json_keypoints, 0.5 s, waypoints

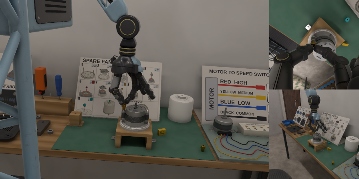R 563 -188 957, -1 0 -100, 64 -76 0, 0, tips 0 -14 174, 30 116 165, 0 9 176, -30 115 165. Base. Camera -286 -278 1285, 95 6 -32, 9 -99 6
{"arm": {"points": [564.2, -187.5, 1077.3, 556.5, -180.3, 957.3, 569.4, -195.6, 957.3], "thumb": [0.0, -13.6, 174.1], "index": [30.3, 115.5, 164.6], "middle": [0.0, 9.1, 176.2], "ring": [-30.3, 115.0, 165.3]}, "base": [0.0, 0.0, 0.000]}

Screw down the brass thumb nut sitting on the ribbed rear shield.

{"arm": {"points": [564.1, -186.6, 1078.3, 548.0, -184.8, 958.5, 576.9, -188.0, 958.1], "thumb": [0.0, -17.6, 176.0], "index": [30.3, 123.5, 157.6], "middle": [0.0, 15.2, 178.3], "ring": [-30.3, 122.1, 159.0]}}
